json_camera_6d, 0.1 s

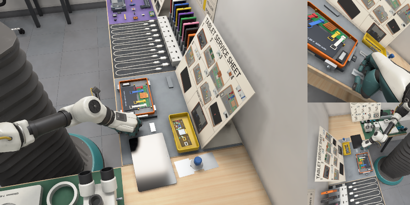R -91 113 925, 8 63 77, 98 -18 4, 5, tips 18 31 107, 18 60 108, 7 43 70, -10 40 63, -21 39 56. Base. Camera 1541, -2 -64 -77
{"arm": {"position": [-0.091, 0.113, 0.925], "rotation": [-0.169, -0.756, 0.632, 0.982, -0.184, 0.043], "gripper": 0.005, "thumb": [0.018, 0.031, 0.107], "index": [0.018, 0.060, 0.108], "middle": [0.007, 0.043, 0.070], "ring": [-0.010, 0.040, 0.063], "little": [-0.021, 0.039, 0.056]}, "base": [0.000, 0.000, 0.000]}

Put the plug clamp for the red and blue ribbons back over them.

{"arm": {"position": [-0.090, 0.102, 0.913], "rotation": [-0.169, -0.756, 0.633, 0.982, -0.184, 0.043], "gripper": 0.000, "thumb": [0.018, 0.035, 0.105], "index": [0.019, 0.055, 0.107], "middle": [0.007, 0.043, 0.069], "ring": [-0.010, 0.040, 0.061], "little": [-0.020, 0.040, 0.055]}, "base": [0.000, 0.000, 0.000]}
